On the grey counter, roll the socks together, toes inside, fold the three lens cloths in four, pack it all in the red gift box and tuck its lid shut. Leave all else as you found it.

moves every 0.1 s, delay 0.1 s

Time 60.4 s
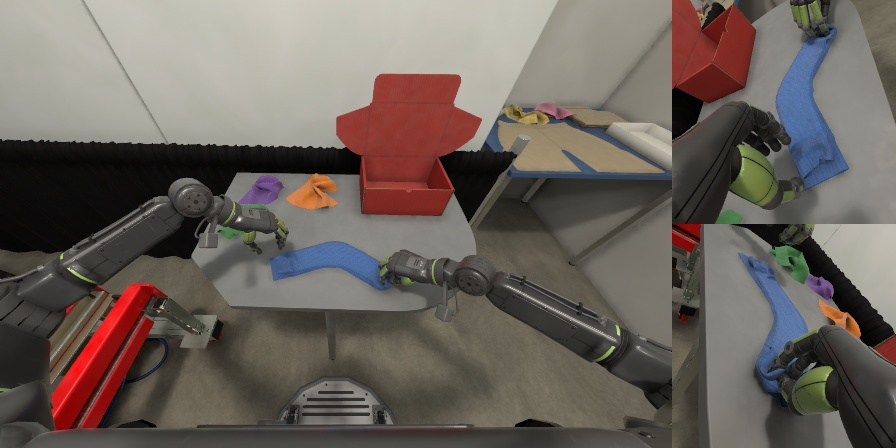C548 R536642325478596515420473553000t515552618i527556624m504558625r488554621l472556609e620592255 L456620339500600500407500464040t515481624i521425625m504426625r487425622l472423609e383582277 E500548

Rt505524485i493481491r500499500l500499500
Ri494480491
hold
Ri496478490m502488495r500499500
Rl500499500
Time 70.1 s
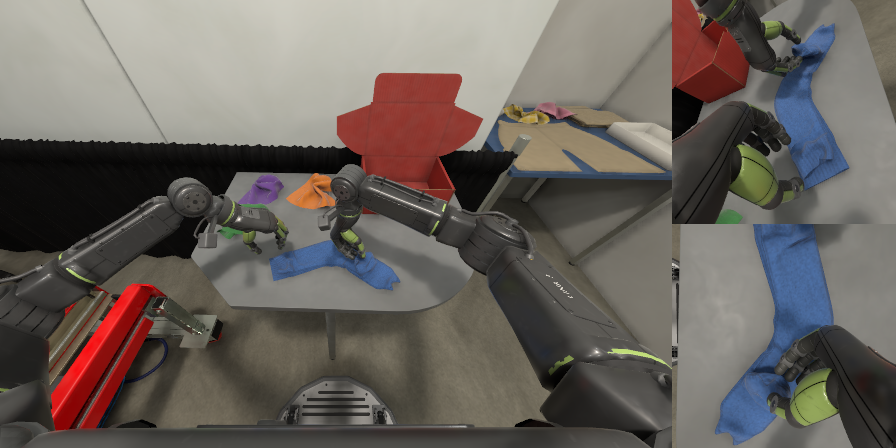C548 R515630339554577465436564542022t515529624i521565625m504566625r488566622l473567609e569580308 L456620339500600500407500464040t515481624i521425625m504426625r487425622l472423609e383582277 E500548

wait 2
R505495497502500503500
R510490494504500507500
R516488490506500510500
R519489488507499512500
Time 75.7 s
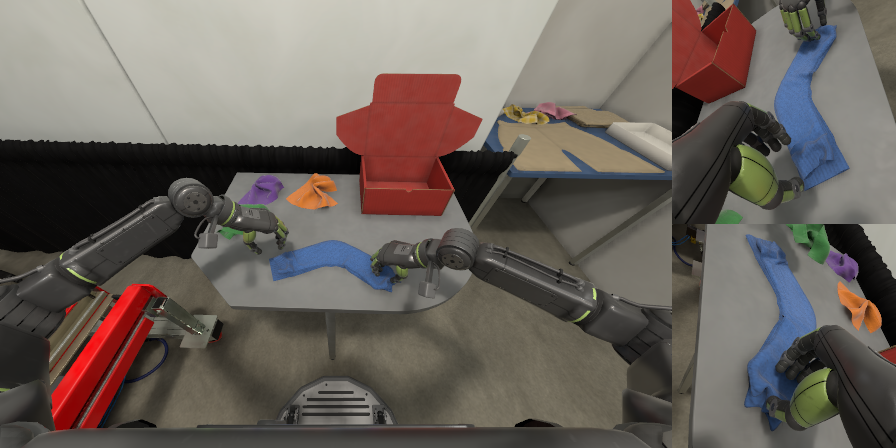C548 R534638327497600502417497555029t515525624i521569625m504569625r488570622l472571609e616587269 L456620339500600500407500464040t515481624i521425625m504426625r487425622l472423609e383582277 E500548

R495498503t500497500m500502500r500502500l500502500
R496499503
R497499502
hold
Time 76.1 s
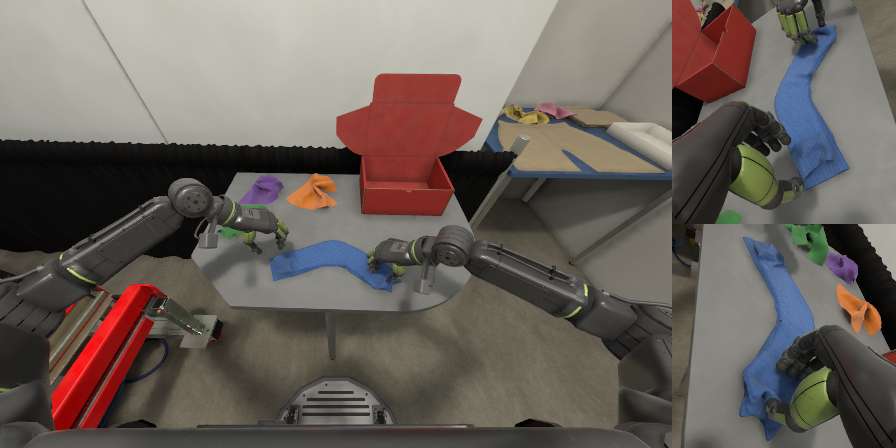C548 R532638328497600502417497555034t515522624i521571625m504571625r488572622l472574609e615588271 L456620339500600500407500464040t515481624i521425625m504426625r487425622l472423609e383582277 E500548

hold
hold
R500500499
R501502499501500501500
R501503499
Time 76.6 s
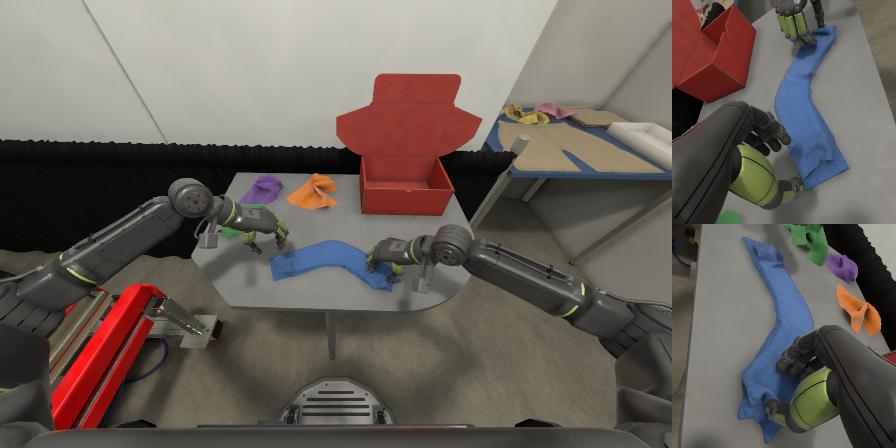C548 R532638329497600502417496555035t515522624i521571625m504571625r488572622l472574609e615589271 L456620339500600500407500464040t515481624i521425625m504426625r487425622l472423609e383582277 E500548

R501503499501500502500
R500502498501500502500
R501502498501500501500
R500501499
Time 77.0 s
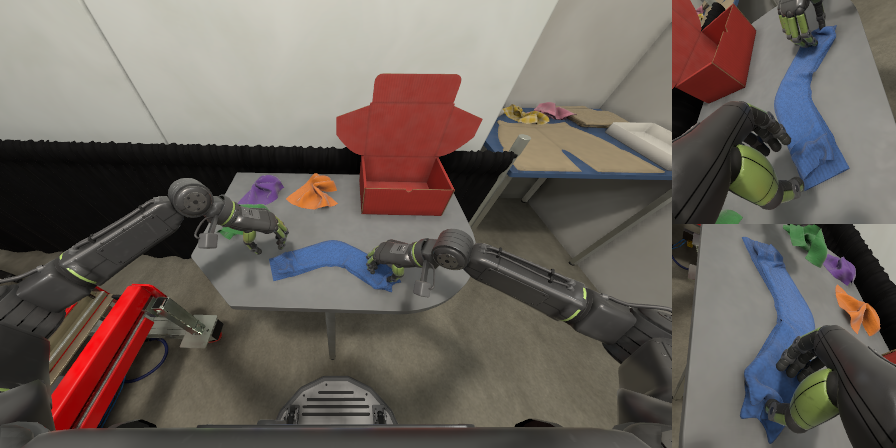C548 R532639329495600503417494555035t515522624i521571625m504571625r488572622l472574609e615589270 L456620339500600500407500464040t515481624i521425625m504426625r487425622l472423609e383582277 E500548

hold
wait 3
R500500499
R500501499
R500503499
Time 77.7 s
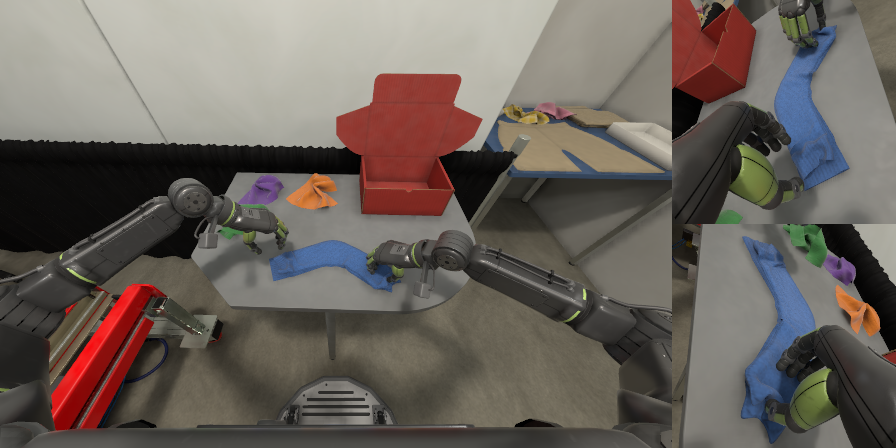C548 R532640329495600504417493555035t515522624i521571625m504571625r488572622l472574609e615589270 L456620339500600500407500464040t515481624i521425625m504426625r487425622l472423609e383582277 E500548

R500503499
R500503499
R500504499i500501501
hold
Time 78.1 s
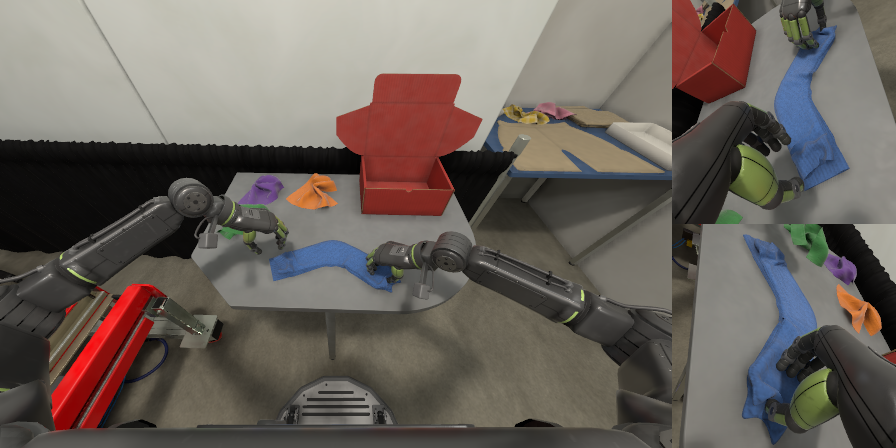C548 R532641329494600504417493555035t514521624i521571625m504571625r488572622l472574609e615590270 L456620339500600500407500464040t515481624i521425625m504426625r487425622l472423609e383582277 E500548

Rt501501501
hold
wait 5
R500503499501500501500t501506499i500497499r500494500l500494500
Rt501514497i500492498m500497499
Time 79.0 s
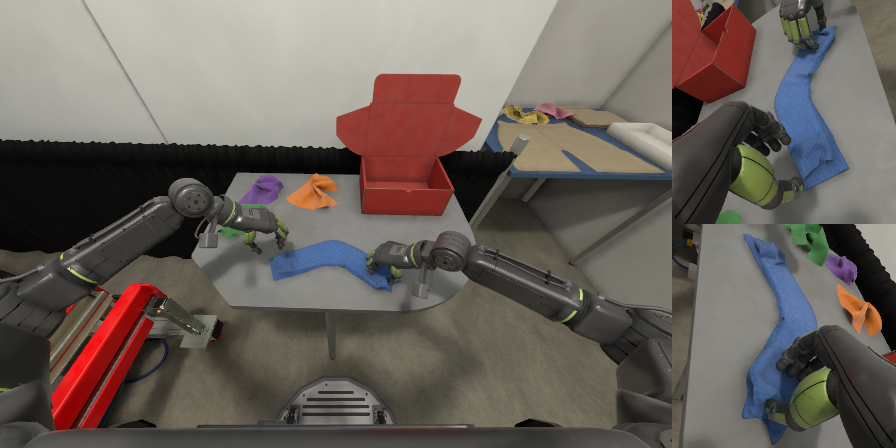C548 R532641329495600504417494555035t515521625i521572626m504571625r488572622l472574609e615590270 L456620339500600500407500464040t515481624i521425625m504426625r487425622l472423609e383582278 E500548

R500503499501500502500t503527492i499486496m500494498
R499503500t504536485i499481494m501490497
R499501500501500502500t504532485i499482494m501490497r500498500l500498500
R500500499t503522489i500485495m500491498r500496500l500497500
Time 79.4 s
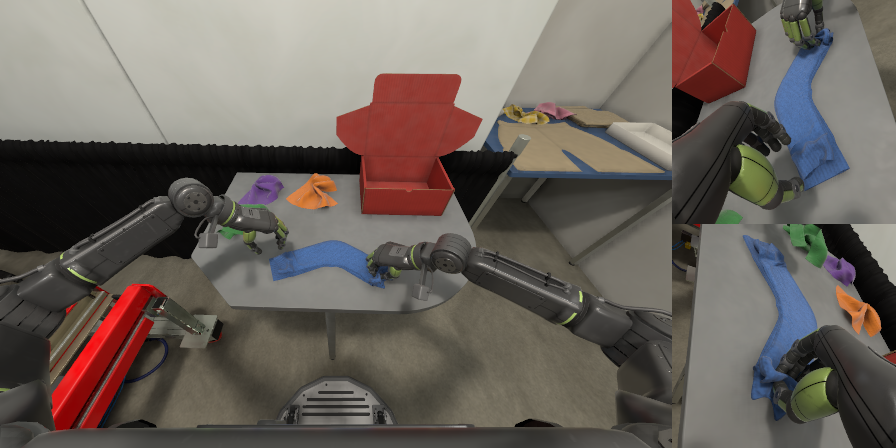C548 R531642329493600505417491555004t516544618i520561623m504565623r488566622l472568609e615590269 L456620339500600500407500464040t515481624i521425625m504426625r487425622l472423609e383582277 E500548

R500501499501500501500t503521489i500483494m500492498r500496500l500496500
R499502500501500501500i500481494m500491498r500496500l501496500
R499502500501500501500t503522488i499480493m500491498r500496500l501496500
R499503500501500501500t503523487i499479492m500491497r500496500l500497500
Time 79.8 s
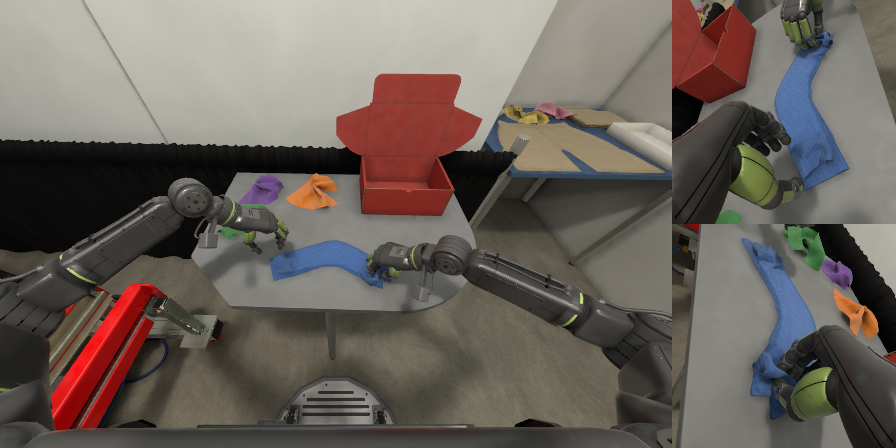C548 R530642330490599507417488554002t517545619i522562624m504562624r488562622l473563609e615591269 L456620339500600500407500464040t515481624i521425625m504426625r487425622l472423609e383582277 E500548

Rt503525486i498479492m500490497r500496500l500497500
R500503500500500501500i499478492l500497500
R499503500500500501500r500497499
R500503500500500501500t504526485i499477491m501490496r500497499l500498500
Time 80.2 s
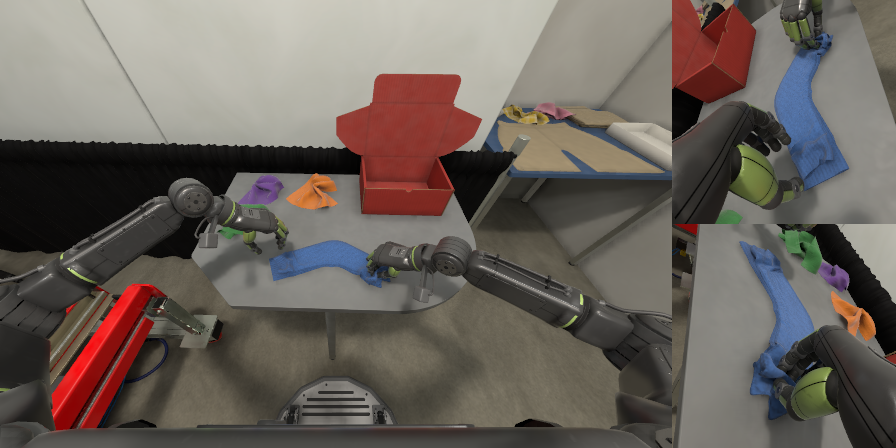C548 R530642330488599508417486554001t518545620i524561625m503561624r487559622l472559609e615591268 L456620339500600500407500464040t515481624i521425625m504426625r487425622l472423609e383582278 E500548

R499503498500500501500t502527484m501489496l500498500
R499503498t502528484i497477490r500497500
R500503499500500500500i502476490
R500503499500500500500i500475490m501489496l500499500
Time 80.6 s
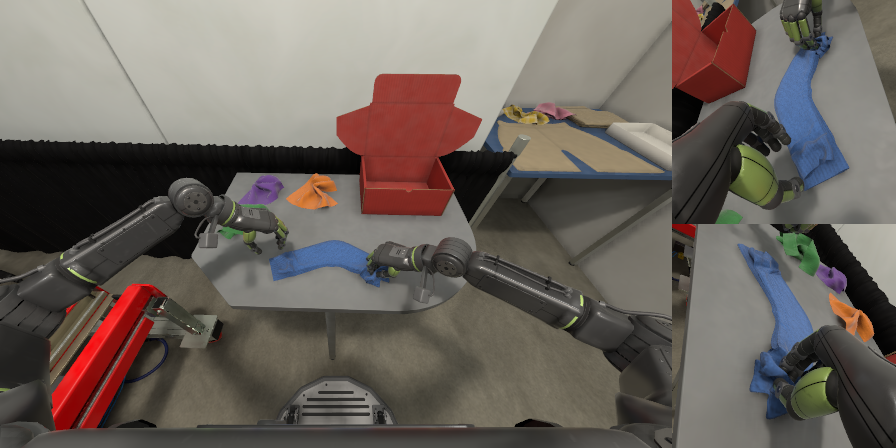C548 R530642330487599509417484554000t519546620i525561626m504560625r487557622l472558609e615591268 L456620339500600500407500464040t515481624i521425625m504426625r487425622l472423609e383582278 E500548

Rt501528484i491478491r500498499l500499500
Rt502529483i490481492m500488495r500498499l500498500
R501504498m500487494r500497500
Rt505528483i493478490l500498500
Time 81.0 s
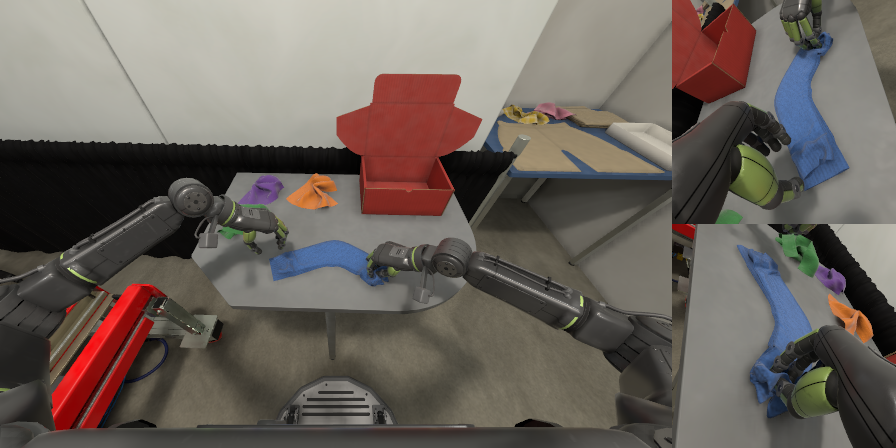C548 R529642330486599509418484554000t515547620i527558625m503560625r487555621l472556609e615591268 L456620339500600500407500464040t515481624i521425625m504426625r487425622l472423609e383582278 E500548

hold
hold
Rm502487495
Rt506528483
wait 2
Ri494477490r500498499
Rt506528483l500499500
Ri494477489m501486494
R500502499498500498500t506529483i495476489
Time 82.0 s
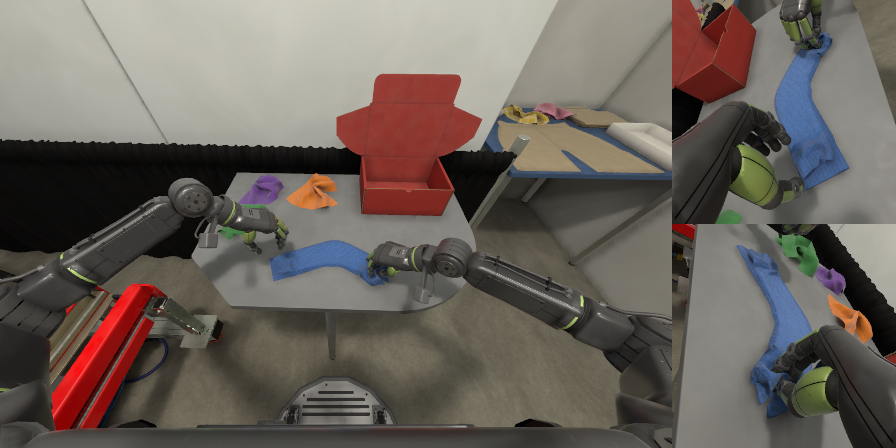C548 R529642331486599509418483554000t515547620i525558626m504560626r487553622l472554609e615591268 L456620339500600500407500464040t515481624i521425625m504426625r487425622l472423609e383582278 E500548

R500499499497500495500t506529482
R499495500495500492500
R498491500493500490500t507529482i498474488m500485493l500499500
R498489500492500489500r501498500
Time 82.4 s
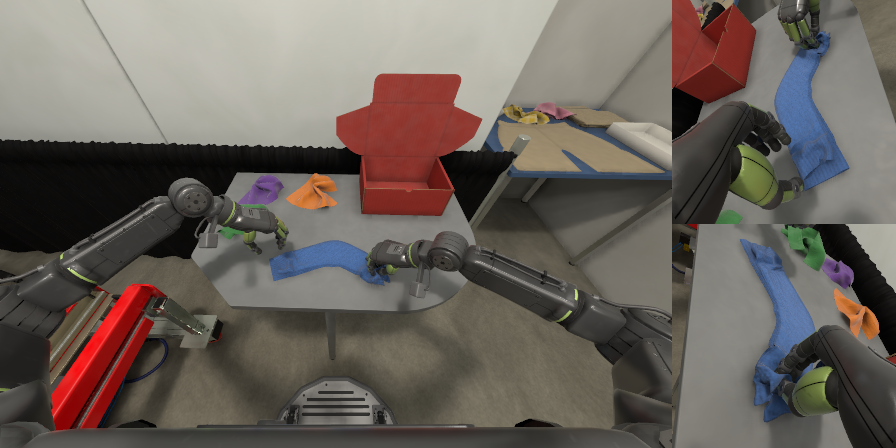C548 R529640330496600502416495555000t513548620i520559626m504560626r487553622l472553609e612591273 L456620339500600500407500464040t515481624i521425625m504426625r487425622l472423609e383582277 E500548

R497489501493500488500
R496491502493500488500
R495493502493500489500t507530482
R494494503493500489500
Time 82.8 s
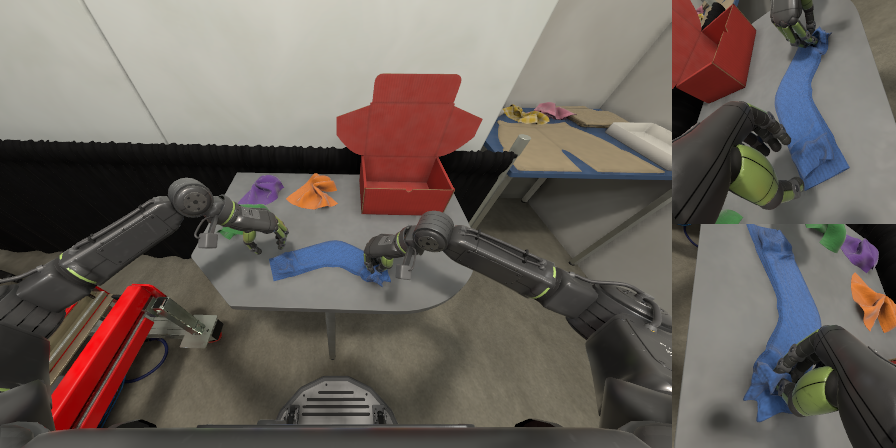C548 R529637331511599493417513554000t513548620i522558626m502559626r488552622l472553609e608590280 L456620339500600500407500464040t515481624i521425625m504426625r487425622l472423609e383582277 E500548

R494494503493500489500
R494495503493500489500m503485493
R494496504493500488500
R494498503493500488500
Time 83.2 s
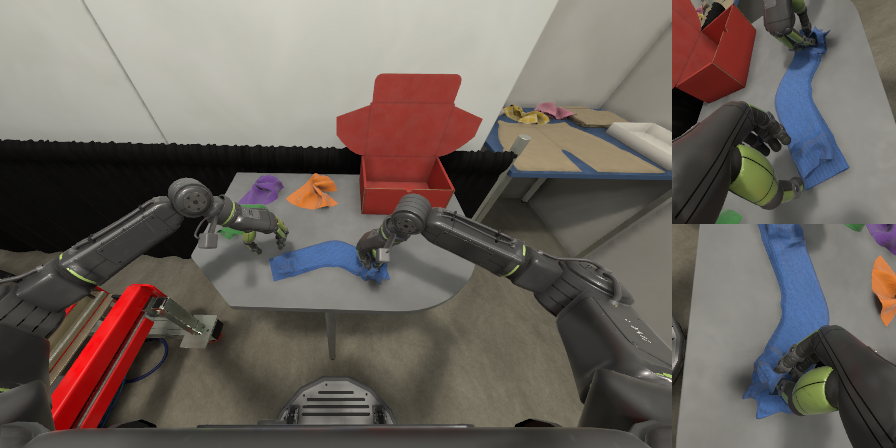C548 R527635332529594481422535551000t514548621i522559626m504560626r488551622l472553609e596587292 L456620339500600500407500464040t515481624i521425625m504426625r487425622l472423609e383582277 E500548

R494499503493500489500t507530481
R495499503493500489500
R495499503493500489500
R495500503493500489500
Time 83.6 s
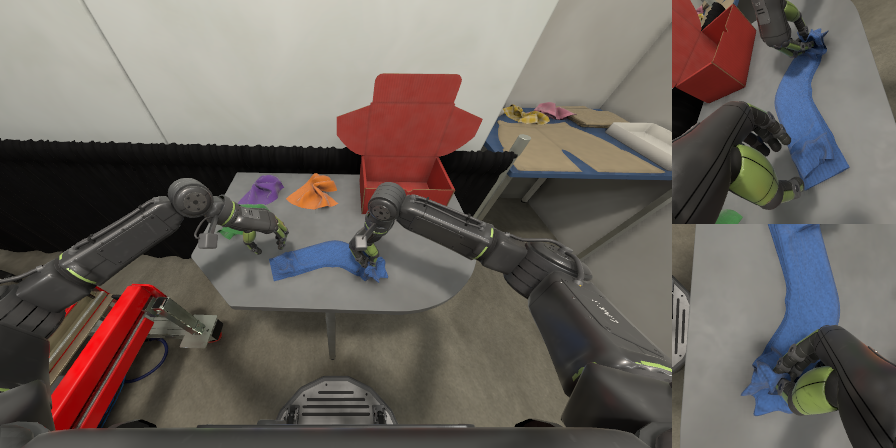C548 R525634333544585471429553547000t514548621i523559626m505560626r488551622l472553609e586585300 L456620339500600500407500464040t515481624i521425625m504426625r487425622l472423609e383582277 E500548

R495501502493500489500
R495501502493500489500
R495501503493500489500
R496501502494500490500
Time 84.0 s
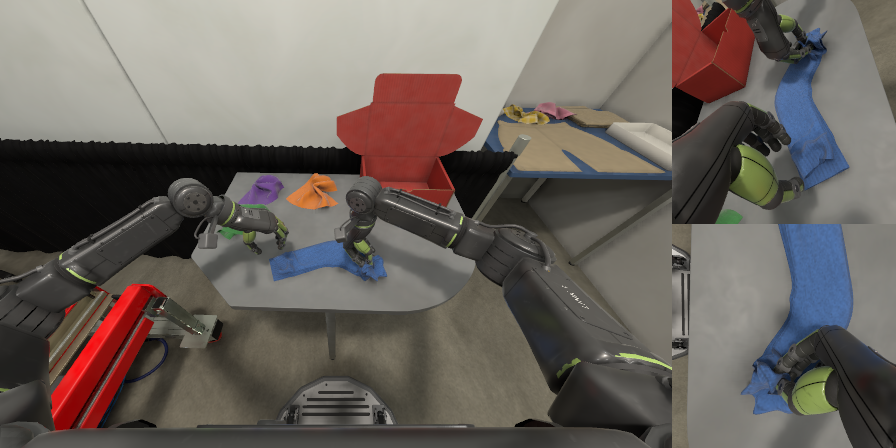C548 R523635334556574463438567541000t514548621i522559626m505560626r488551622l472553609e577584304 L456620339500600500407500464040t515481624i521425625m504426625r487425622l472423609e383582277 E500548

R498501501496500493500
R499500500498500496500
hold
hold
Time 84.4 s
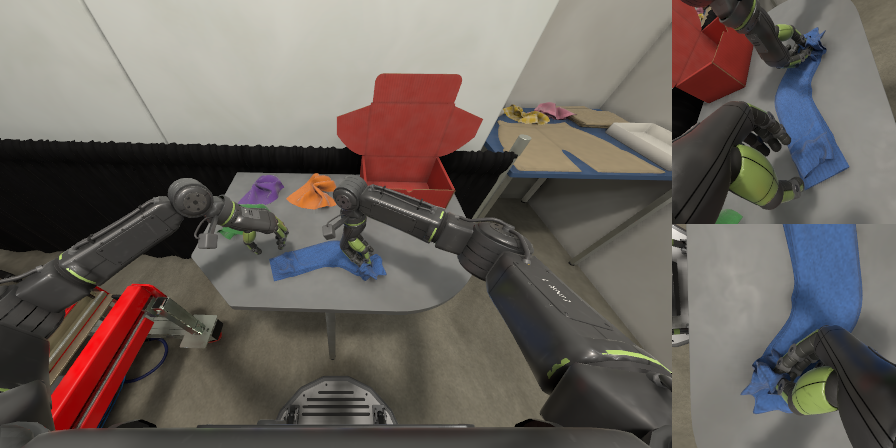C548 R523635335563566459445575537000t514548621i522559626m505560626r488551622l472553609e569582307 L456620339500600500407500464040t515481624i521425625m504426625r487425622l472423609e383582277 E500548

hold
hold
R501500499
R502501499
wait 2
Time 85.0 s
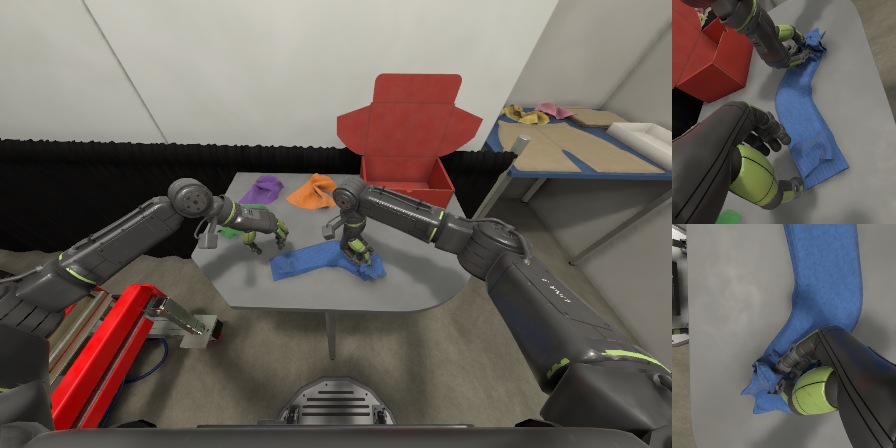C548 R523635335562566459445575537000t514548621i522559626m505560626r488551622l472553609e569583307 L456620339500600500407500464040t515481624i521425625m504426625r487425622l472423609e383582277 E500548

hold
hold
R499497500499500499500
R498494501
R496493502499499498500e491492505
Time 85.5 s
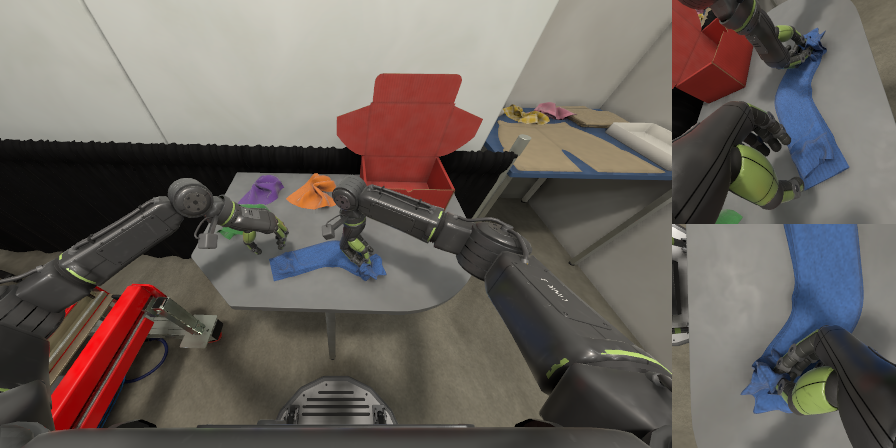C548 R522635335563565458445576536000t514548621i522559626m505560626r488551622l472553609e569582307 L456620339500600500407500464040t515481624i521425625m504426625r487425622l472423609e383582277 E500548

R495493503498499498500e488490506
R494494504498500497500e486489506
R494496504498500497500e485490505
R494498504499500497500
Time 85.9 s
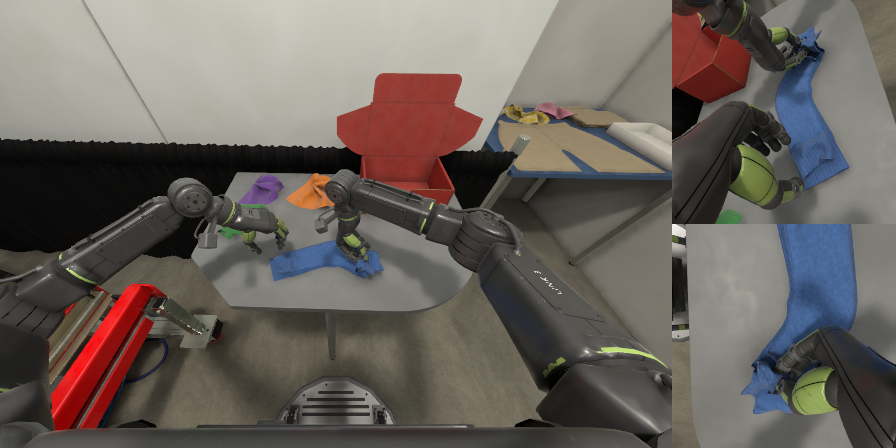C548 R520632337566562457448579534000t514548621i522559626m505560626r488551622l472553609e564578309 L456620339500600500407500464040t515481624i521425625m504426625r487425622l472423609e383582277 E500548

R494500504499500497500
R493502504498500497500
R493502504498500497500
R495502503499500498500
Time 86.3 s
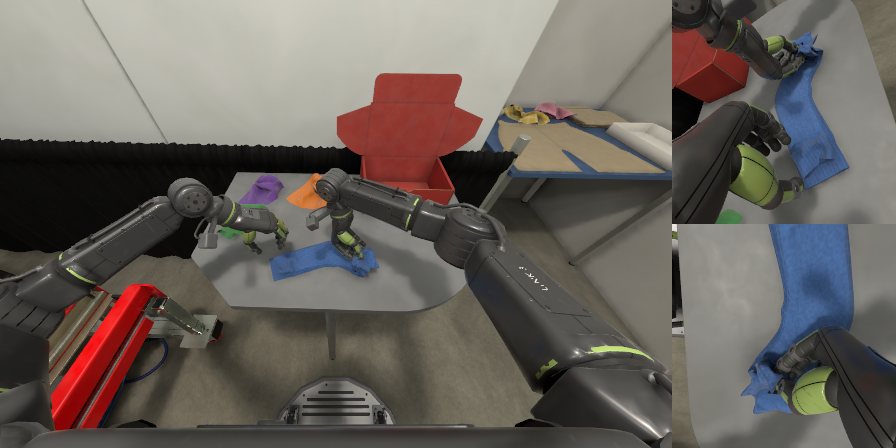C548 R517633339568558455452582531000t514548621i522559626m505560626r488551622l472553609e557577311 L456620339500600500407500464040t515481624i521425625m504426625r487425622l472423609e383582277 E500548

R497502502
R499501501500500499500
hold
hold
